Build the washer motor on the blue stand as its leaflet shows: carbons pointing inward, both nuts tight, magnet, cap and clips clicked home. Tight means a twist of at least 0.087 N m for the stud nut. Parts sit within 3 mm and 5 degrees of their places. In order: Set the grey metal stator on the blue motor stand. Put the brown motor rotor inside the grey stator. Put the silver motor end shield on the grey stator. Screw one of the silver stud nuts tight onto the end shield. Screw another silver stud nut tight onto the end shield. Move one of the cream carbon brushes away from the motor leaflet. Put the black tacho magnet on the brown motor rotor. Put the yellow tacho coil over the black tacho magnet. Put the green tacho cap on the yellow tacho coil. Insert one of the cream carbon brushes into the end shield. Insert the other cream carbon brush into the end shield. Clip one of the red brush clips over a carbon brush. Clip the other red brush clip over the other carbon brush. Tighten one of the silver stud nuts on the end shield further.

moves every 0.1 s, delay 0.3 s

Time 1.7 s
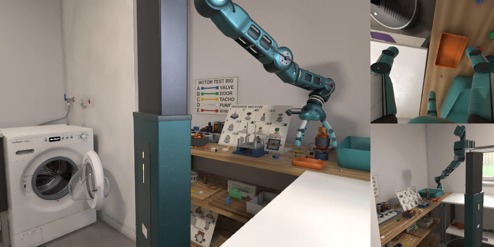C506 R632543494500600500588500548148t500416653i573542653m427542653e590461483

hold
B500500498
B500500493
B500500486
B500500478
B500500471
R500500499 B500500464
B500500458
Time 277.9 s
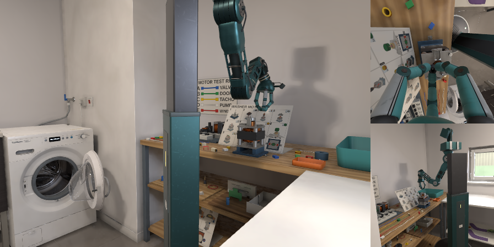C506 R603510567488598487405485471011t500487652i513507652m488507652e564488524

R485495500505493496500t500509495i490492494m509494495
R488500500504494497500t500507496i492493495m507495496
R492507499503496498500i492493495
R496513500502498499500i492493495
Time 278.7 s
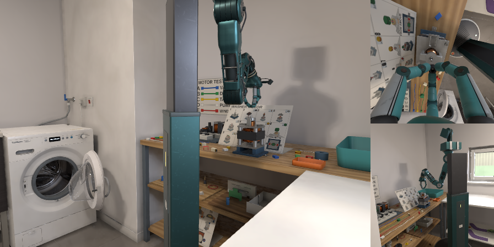C506 R590507567500600499413500451012t500487652i513508652m488507652e554494515

Ri492493495
R501500500i492493495
Ri492493495
Ri492493495
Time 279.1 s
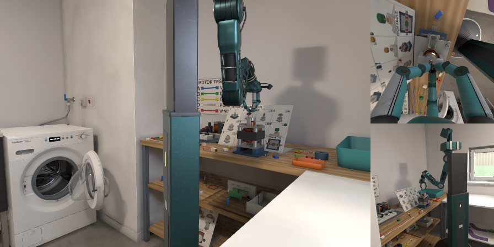C506 R590512567500600500413500451012t500487652i513508652m488507652e552495511

Ri492493495
Ri492493495
Rt500508496i492492495
Ri492492495m507496496
Ri492492495
R500500500501499500500i492492495
R500503502502499500500i492492495
R500506504503500500500i492492495
R500505504i492492495
R500502502501500500500i492492495
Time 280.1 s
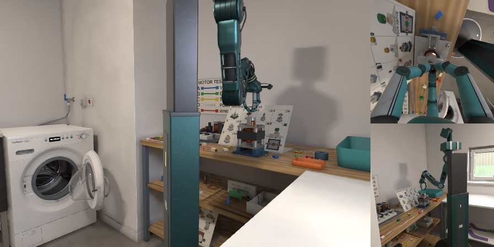C506 R590512567500600500413500451012t500487652i513508652m488507652e552495511

Ri492492495
R500500500i492492495
Ri492492495
Ri492492495
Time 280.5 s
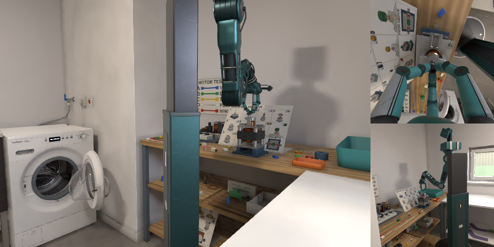C506 R590514569500600503413501451012t500487652i513508652m488507652e552495510

Ri492492495m507495497
Ri492492495m507495497
Ri492492495
Ri492492495m507495496
Ri492492495
Ri492492495
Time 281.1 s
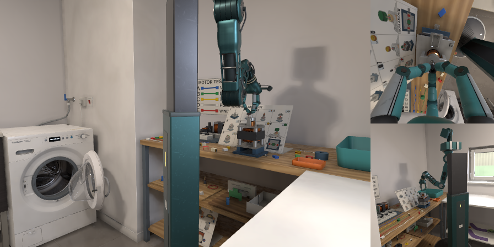C506 R590514569500600503413501451012t500487652i513508652m488507652e552495510

R501502499501500501500i492492495
R501504499i492492495
R501506499i492492495
R500505500i492492495
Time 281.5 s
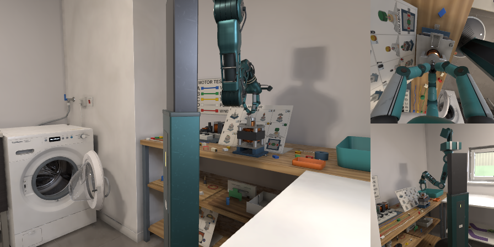C506 R590514569500600503413501451012t500487652i513508652m488507652e552495510

R500505500i492492495
R500505500i492492495
R500505500i492492495
R500505500i492492495
